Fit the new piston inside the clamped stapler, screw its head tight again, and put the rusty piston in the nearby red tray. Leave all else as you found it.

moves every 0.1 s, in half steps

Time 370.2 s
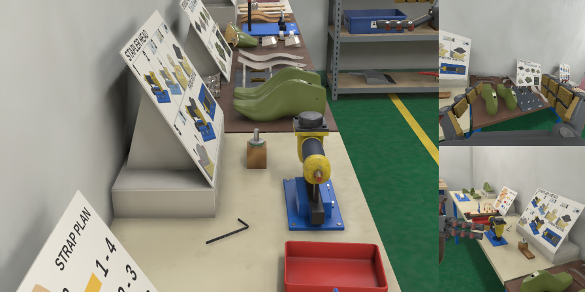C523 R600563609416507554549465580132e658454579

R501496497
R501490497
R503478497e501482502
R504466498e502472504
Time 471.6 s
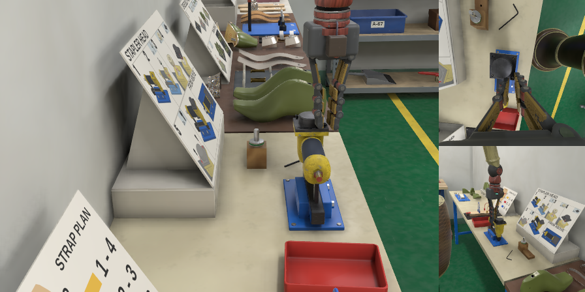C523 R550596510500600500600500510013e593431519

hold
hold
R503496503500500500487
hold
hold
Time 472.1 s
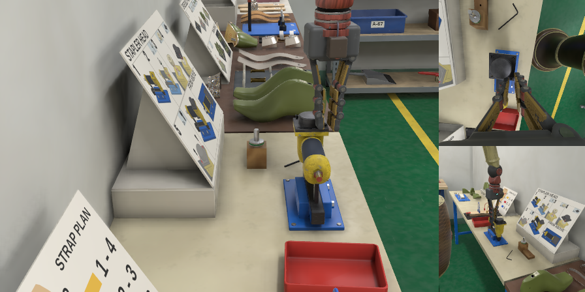C523 R550596510500600500600500510013e593432519

hold
hold
hold
hold
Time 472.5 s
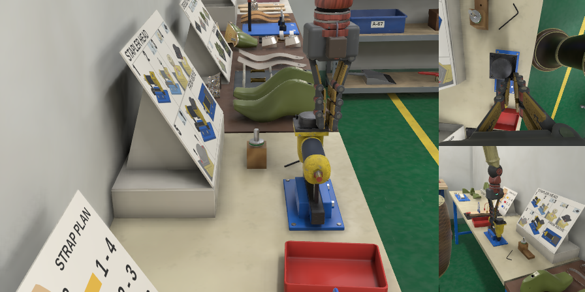C523 R550596510500600500600500510008e593432519

hold
hold
hold
R503496503500492500500
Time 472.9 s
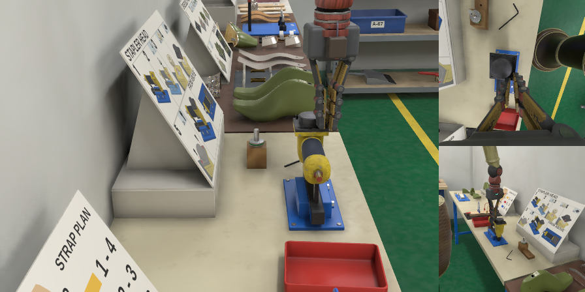C523 R550596510500600500600500510007e593431519

R503494503500484500500
R503494503500480500500
R503494503500482500500
R503496503500488500500
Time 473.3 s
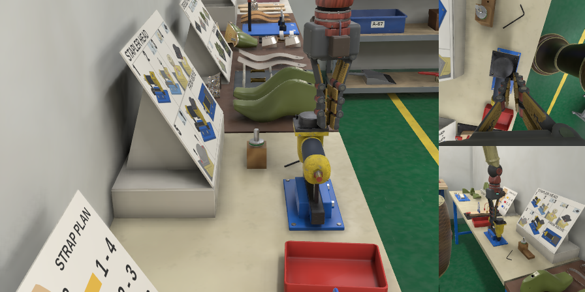C523 R550596511500600500597500522007e593431520

R503496501
hold
hold
hold
R501478502
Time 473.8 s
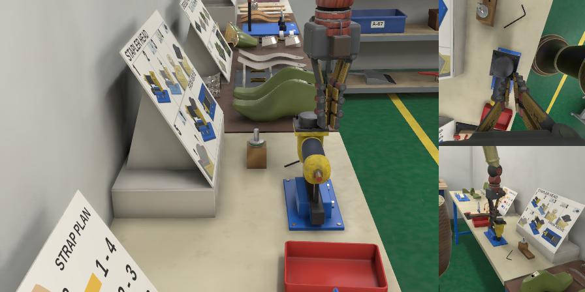C523 R550595510500600500597500523007e593431519

R500462504
R492452521
R483460545
R467478577
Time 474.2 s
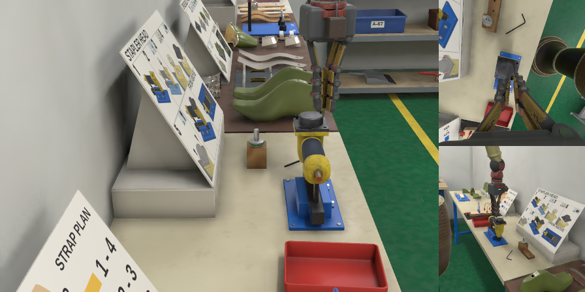C523 R548588516500600499597500523007e597427523

R454496602
R449508615502502499500
R447508616
R450510613
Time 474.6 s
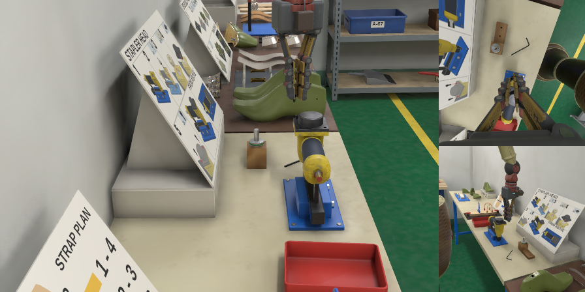C523 R537589537501600499597499523007e592430534

R453514609
R456528601503502503500
R459546593
R465568582
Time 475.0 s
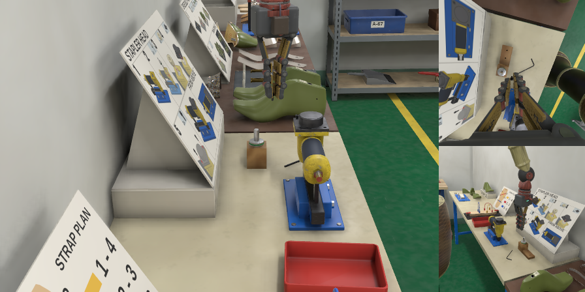C523 R528596557501600499598500522007e584437546

R468584574
R475590560
R480588547
R489574529
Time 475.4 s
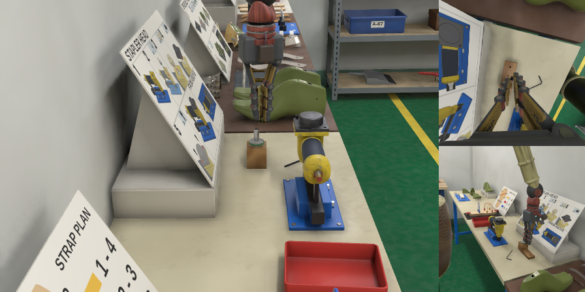C523 R522614568501600499598500522007e575452555

R496562515
R498550505
R501544502
R500526500
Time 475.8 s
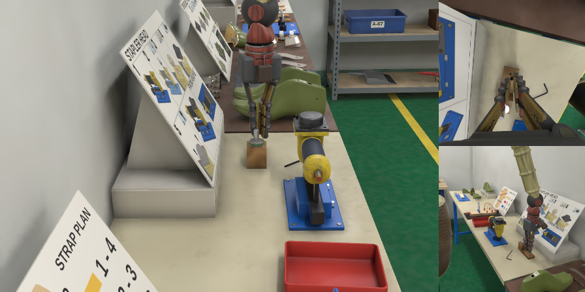C523 R522624570500600500598500522007e570462557

hold
hold
hold
hold
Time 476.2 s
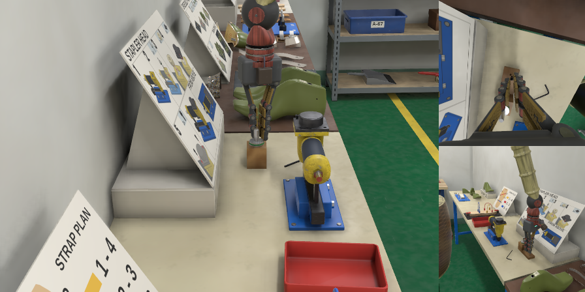C523 R522625570500600500598500522007e570463557

hold
R502498499
R501498497
hold
hold
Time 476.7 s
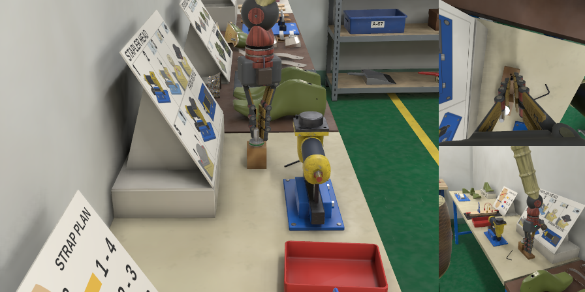C523 R521625569500600500598500522007e570463557

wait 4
R499502503
R495508504
hold
R496500502
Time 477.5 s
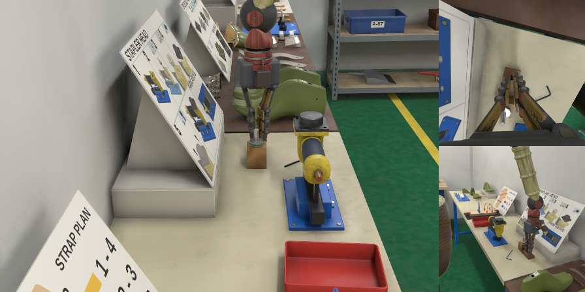C523 R521627570500600500598500522007e569465557

hold
hold
hold
R502500499
R502504499
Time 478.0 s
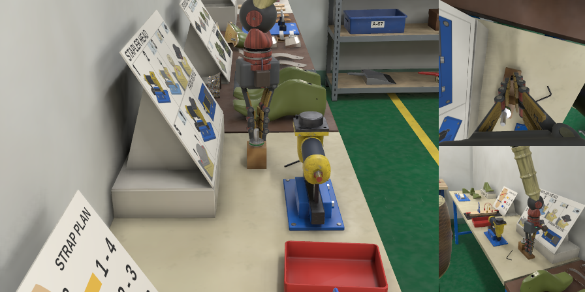C523 R520627570500600500598500522007e569465557

R504506498
R504508500
R504508500
R502508499
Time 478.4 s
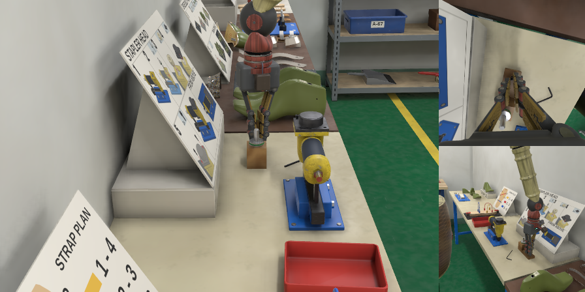C523 R521629570500600500598500522007e568467558

R502504499
hold
hold
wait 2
R500498500500500500510
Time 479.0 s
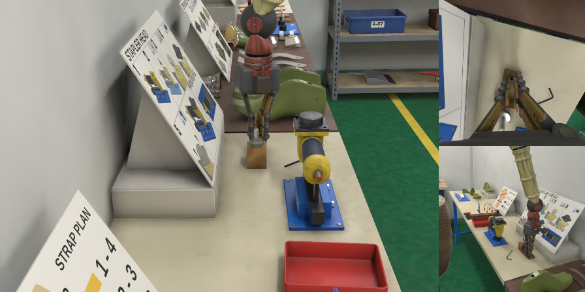C523 R521630570500600500598500522007e568467558

R500498500500500500506
hold
hold
hold
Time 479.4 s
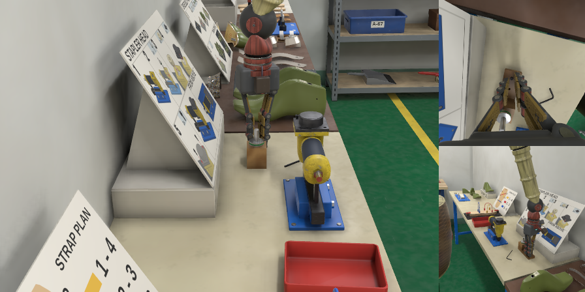C523 R520630570500600500598500522013e568468558

hold
R502472499
R504444498500496500500
R504418494500484500500
R508412488500470500500
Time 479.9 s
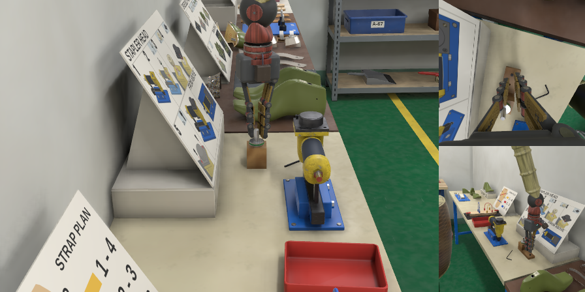C523 R521621570500600500597500526013e571460557

R507402481502452499500
R509398476502438499500
R511398471502432499500
R514402467499432498500
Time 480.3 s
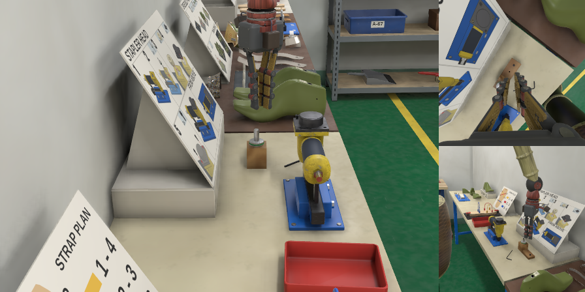C523 R522602565499600501580500560013e579445552

R517414455499436498500
R520430443499444498500
R527452424501456497500
R533468408499466498500
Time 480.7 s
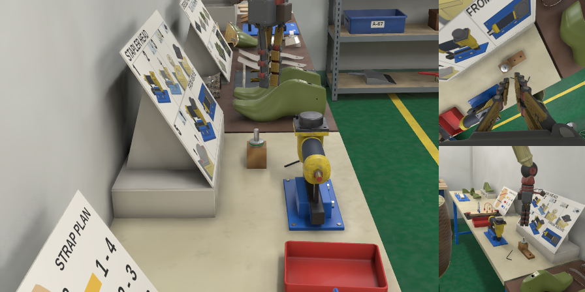C523 R526588555500600500551500586013e587434544

R539486392500474500500
R541496387500478500500
R540504394499482498500
R534506410497486499500
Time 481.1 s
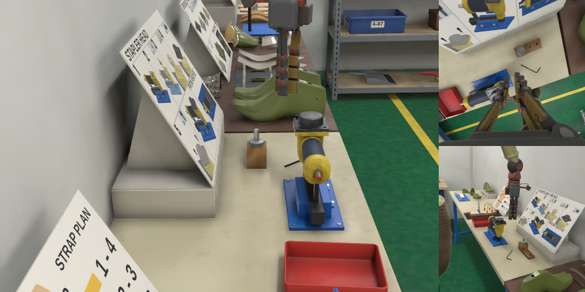C523 R534587533500600501536499593013e591430533

R522518442497492499500
R512526473498496501500
R505522496
R503508501
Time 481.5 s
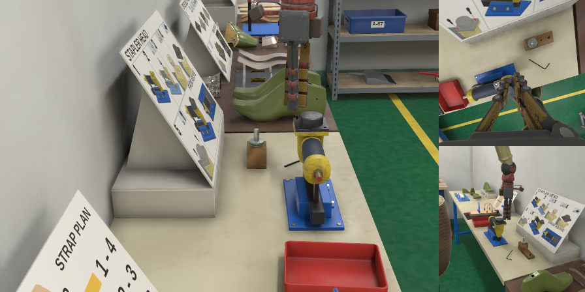C523 R537591525500600501532499595013e590432528

hold
hold
hold
hold
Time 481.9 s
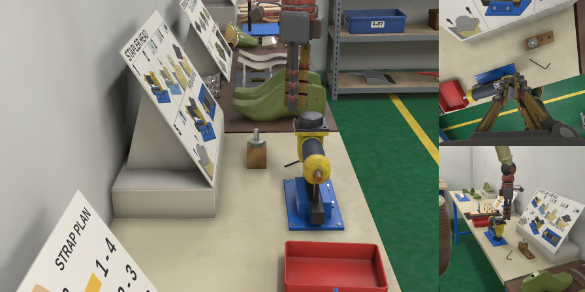C523 R537591525500600501532500595013e590432528

hold
R501496506
hold
hold
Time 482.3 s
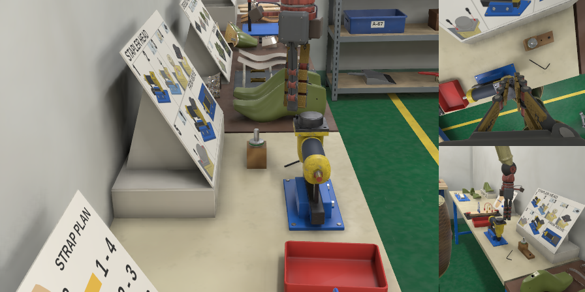C523 R536591525500600500532500595013e590432529

hold
hold
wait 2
R503506501
R503516501
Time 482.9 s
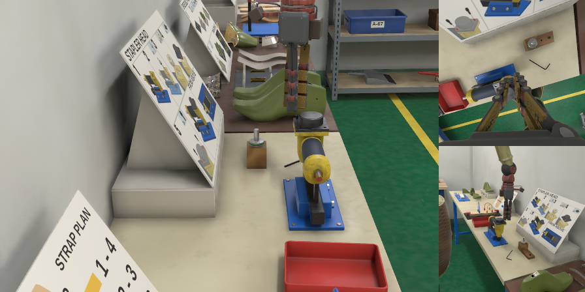C523 R536592525500600500532500595013e590432529

R504522500
R503520501
R503512503
hold
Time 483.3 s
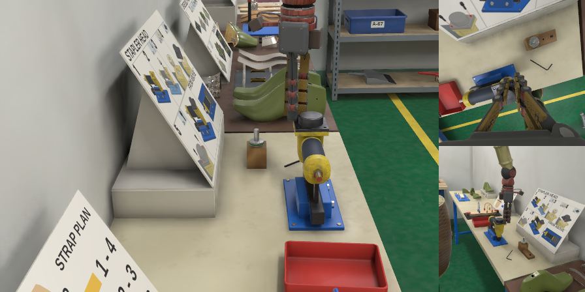C523 R536596525500600501532500595013e587435528

hold
R504496500500500500487
hold
hold
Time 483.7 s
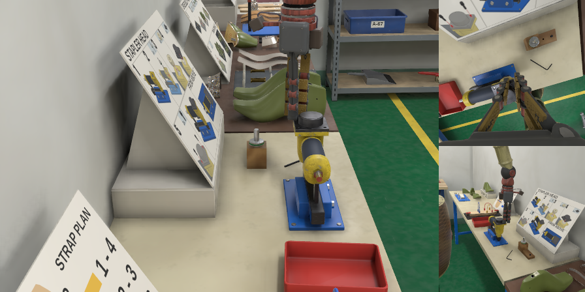C523 R537596525500600501532499595013e587435528

hold
hold
hold
hold
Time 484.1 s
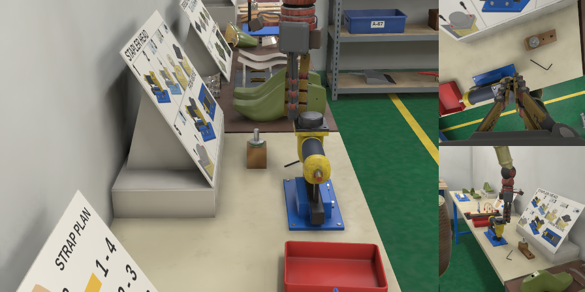C523 R537596525500600501532499595007e587435528

hold
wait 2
R501496502500492500500
R501494502500484500500
R501494502500480500500
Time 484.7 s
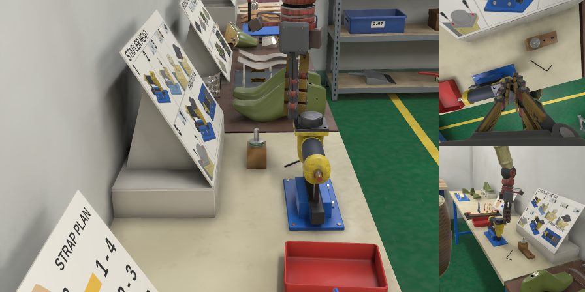C523 R537596525500600501527499596007e587435528

R503494501498482501500
R503496501498488501500
R503496501500494500500
hold
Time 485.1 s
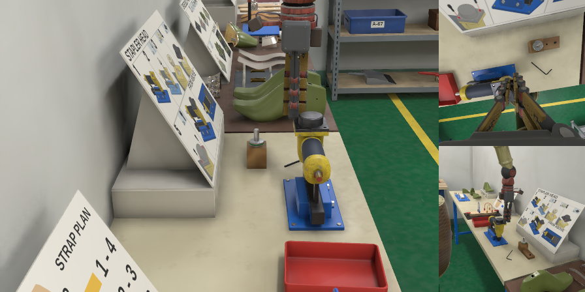C523 R537596525500600500518500598007e587435528

hold
hold
R502478504
R501460506500502500500
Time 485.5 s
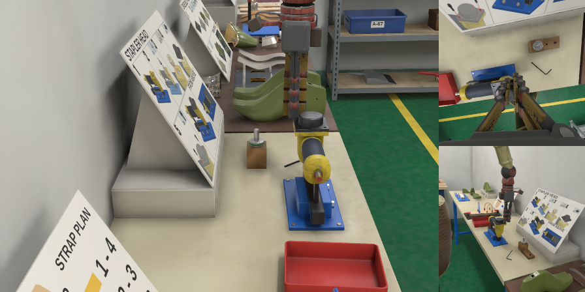C523 R537595525500600500518500598007e588434528

R494452525498508501500
R488464551500514500500
R473484585500524500500
R464506609500532500500
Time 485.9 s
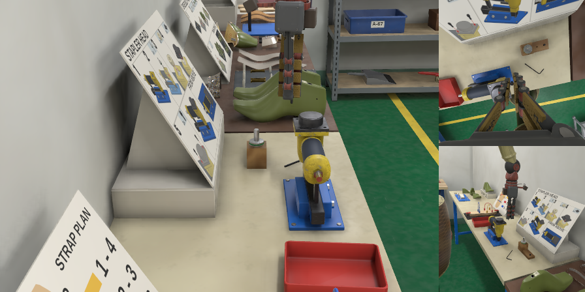C523 R534588534500600500527500596007e590431534

R462528614500534500500
R467542605500530500500
R475564586503524501500
R481582570503518501500
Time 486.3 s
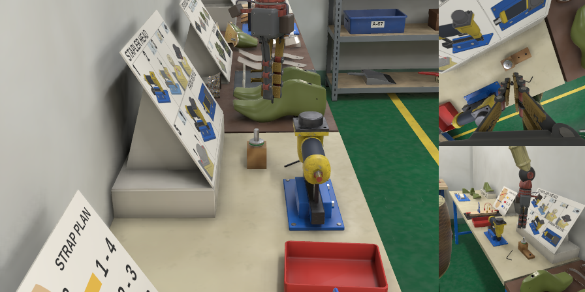C523 R526596554501600499547501588007e583439546

R486596552503514501500
R489598538501510502500
R493586523502506504500
R500568513
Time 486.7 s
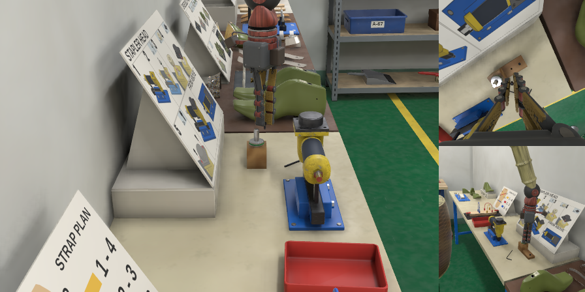C523 R523615563501600499553500584007e573455552

R501554506
R503546501
R502528499
hold
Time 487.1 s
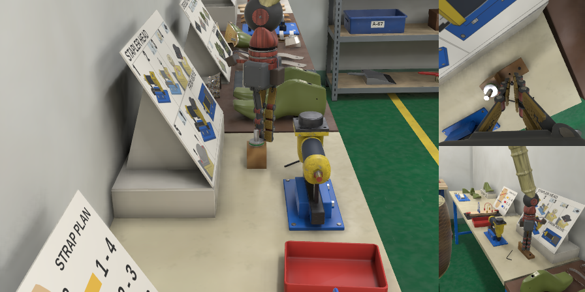C523 R523625564500600500554500584007e570462553

hold
R502496499
hold
R502498499
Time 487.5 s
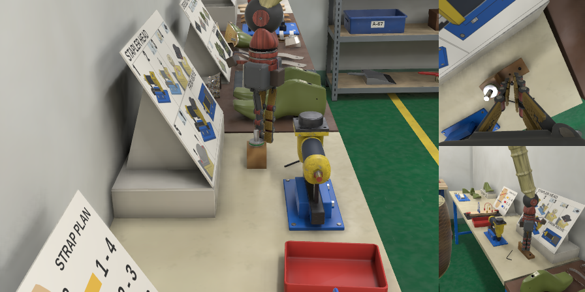C523 R523625564500600500554500584007e570462553

hold
R503496497
hold
hold
hold
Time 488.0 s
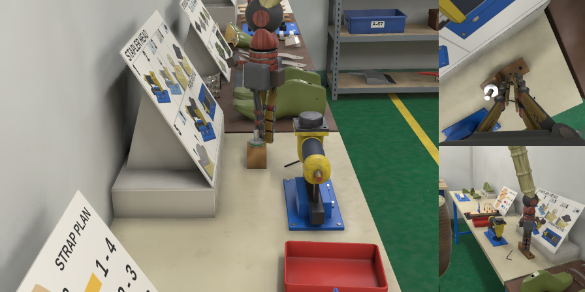C523 R523625563500600500554500584007e570462553

hold
R501498502
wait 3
R491498504
R479498507
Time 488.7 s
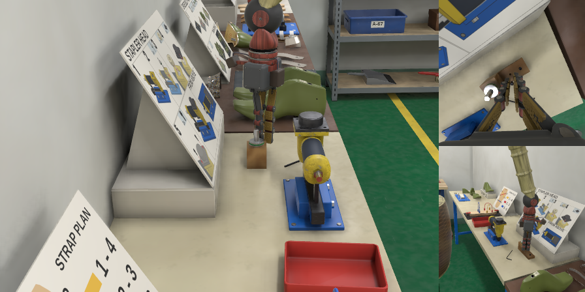C523 R522625563500600500554500584007e570463553

R476502509
R484504507
R495504504
hold
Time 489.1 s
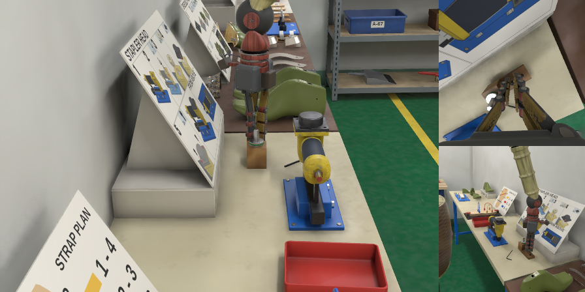C523 R518627565500600500554500584007e568465554

hold
R502496499
hold
R500500500
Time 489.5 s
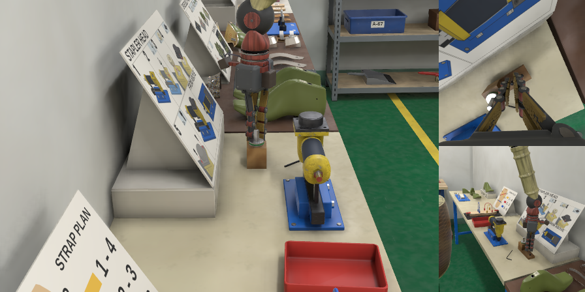C523 R518626565500600500554500584007e568465554

R500504500
R502506499
R502508499
R503508501
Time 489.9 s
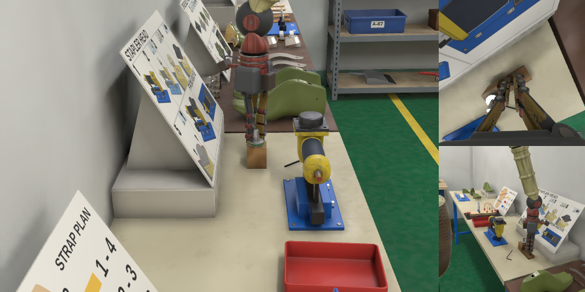C523 R518628565500600500554500584007e568466554

R503496501
hold
hold
hold
